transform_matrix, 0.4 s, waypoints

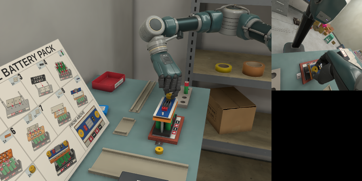R 454 -148 104, 0 0 -100, -74 67 0, 8, tips 15 31 124, 16 62 125, 6 45 62, -10 43 56, -22 41 51. Base. Camera 289 666 517, 30 -85 -44, -94 -33 0
matrix: -0.675 -0.738 0.001 0.454 -0.738 0.675 -0.002 -0.148 0.000 -0.002 -1.000 0.104; gripper: 0.008; thumb: 0.015 0.031 0.124; index: 0.016 0.062 0.125; middle: 0.006 0.045 0.062; ring: -0.010 0.043 0.056; little: -0.022 0.041 0.051
base: 0.000 0.000 0.000

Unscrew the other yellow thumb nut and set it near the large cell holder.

matrix: 0.201 -0.980 0.001 0.454 -0.980 -0.201 -0.008 -0.149 0.008 0.001 -1.000 0.105; gripper: 0.000; thumb: 0.017 0.042 0.120; index: 0.017 0.050 0.121; ring: -0.011 0.043 0.055; little: -0.021 0.041 0.051
